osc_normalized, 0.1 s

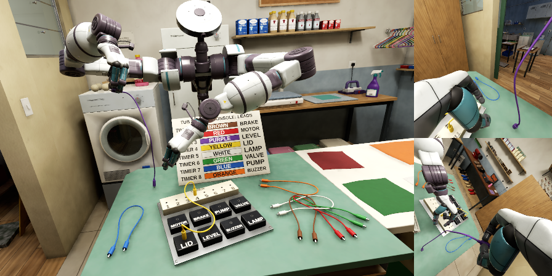R 602 -367 428, 13 -26 -96, 87 49 -1, 0, tips 24 45 133, 27 72 135, 9 56 81. L 644 -204 150, -23 -44 -87, -88 48 -1, 17, tips 22 -32 153, 23 -84 155, 9 -54 93. Base. Camera 1442 -127 536, -93 8 -35, 11 99 -7

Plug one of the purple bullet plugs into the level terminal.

[0.014, -0.010, 0.007, 0.000, 0.000, 0.000, 1.00, 0.000, 0.000, 0.000, 0.000, 0.000, 0.000, 0.000, 0.000, 0.000, 0.000, 0.000, 0.000, 0.000, 0.000, 0.000, 0.72, 0.000, 0.000, 0.000, 0.000, 0.000, 0.000, 0.000, 0.000, 0.000, 0.000, 0.000, 0.000]
